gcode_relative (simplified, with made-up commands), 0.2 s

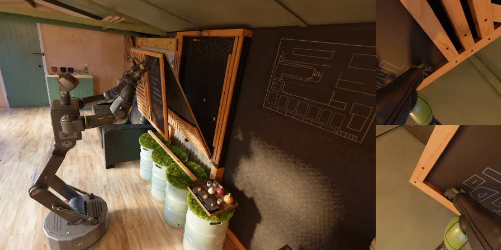R 567 -118 1684, -8 -5 100, 100 0 8, 96, tips 15 -36 106, 21 130 107, 5 132 108, -13 131 104, -30 124 85. L 570 104 1684, -7 3 100, -100 2 -7, 96, tips 15 36 106, 21 -130 107, 4 -128 109, -13 -131 104, -31 -125 83. Base. Camera 90 -1579 1761, 49 79 -37, 86 -49 11

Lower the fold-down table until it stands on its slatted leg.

T1 G91 G1 X-29.5 Y-0.6 Z-18.5
T2 G91 G1 X-30.4 Y1.9 Z-17.1
T2 M100 (middle) 0.3 -1.0 -0.9
